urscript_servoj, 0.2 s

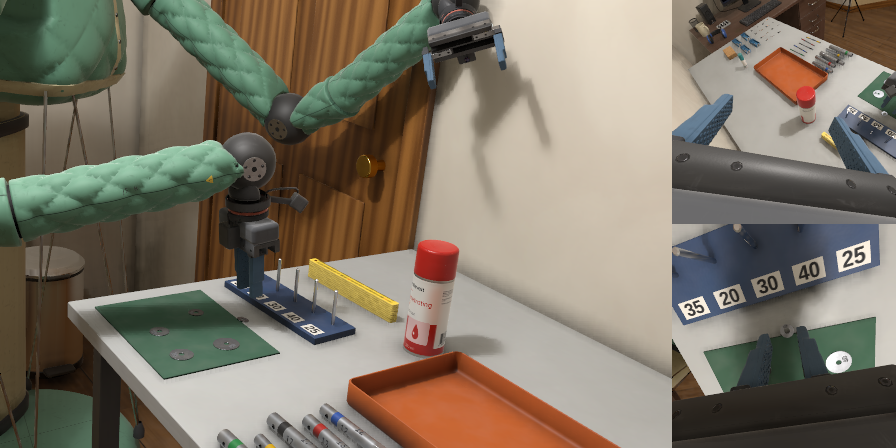R joints 9 45 -19 116 49 -97 164, 619 -362 62, 7 8 -99, 75 -66 0, 29. L joints 48 2 -23 89 61 -82 122, 899 -124 419, 22 -83 -51, -92 -1 -39, 110. Torso joints 811. Camera 963 -1549 570, -17 94 -30, 97 21 11
servoj([0.1608, 0.7903, -0.3383, 2.0325, 0.8490, -1.7003, 2.8686]) # right
rq_move(187) # right
servoj([0.8422, 0.0348, -0.4039, 1.5539, 1.0700, -1.4344, 2.1273]) # left
rq_move(0) # left
set_torso([0.811])

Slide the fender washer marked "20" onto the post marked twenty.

servoj([0.1583, 0.7883, -0.3427, 2.0251, 0.8427, -1.6955, 2.8651]) # right
